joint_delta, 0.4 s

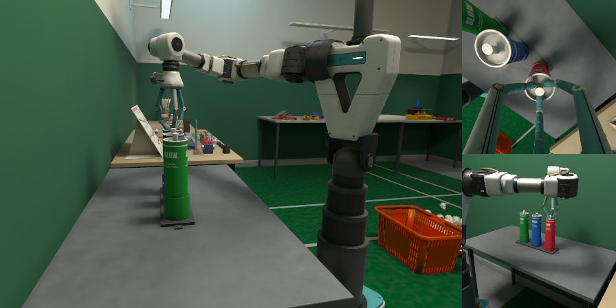R joints 106 95 -92 106 -89 99 -65, 379 -492 246, 0 0 -100, -23 -97 0, 15, tips 0 -12 199, 12 8 199, -13 9 199. Torso joints 314. Base. Camera 876 490 374, -61 -77 -20, -79 62 2

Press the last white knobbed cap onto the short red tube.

R515491533490512546501512t500493500i505502500m496501500 B500500500
